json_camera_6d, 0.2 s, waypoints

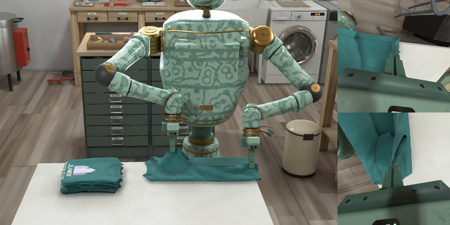R 15 152 2017, -1 97 23, 2 23 -97, 3. L 341 217 1995, 1 100 4, 2 4 -100, 3. Base. Camera 1803, 1 -92 -38
{"right": {"position": [0.015, 0.152, 2.017], "rotation": [1.000, -0.001, 0.025, 0.025, 0.229, -0.973], "gripper": 0.003}, "left": {"position": [0.341, 0.217, 1.995], "rotation": [1.000, -0.010, 0.019, 0.020, 0.043, -0.999], "gripper": 0.003}, "base": [0.000, 0.000, 0.000]}

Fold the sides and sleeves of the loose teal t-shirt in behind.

{"right": {"position": [0.015, 0.169, 2.054], "rotation": [1.000, 0.002, 0.029, 0.028, 0.252, -0.967], "gripper": 0.001}, "left": {"position": [0.341, 0.224, 2.009], "rotation": [1.000, -0.009, 0.023, 0.022, -0.056, -0.998], "gripper": 0.001}, "base": [0.000, 0.000, 0.000]}
